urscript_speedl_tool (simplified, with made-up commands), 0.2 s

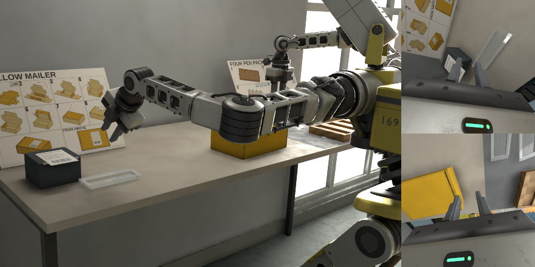R 303 312 1698, -1 100 1, 74 0 67, 35. L -232 322 1177, -44 75 49, 63 65 -43, 30. Base. Camera 474, 1 26 97, 100 -4 0

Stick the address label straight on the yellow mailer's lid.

right: speedl(in_tool([0.000, 0.000, 0.000, 0.00, 0.00, 0.00]), a=5)
right: rq_move(174)
left: speedl(in_tool([-0.231, -0.007, -0.022, 0.31, 0.09, 0.33]), a=5)
left: rq_move(186)
set_base([0.000, 0.000, 0.00])
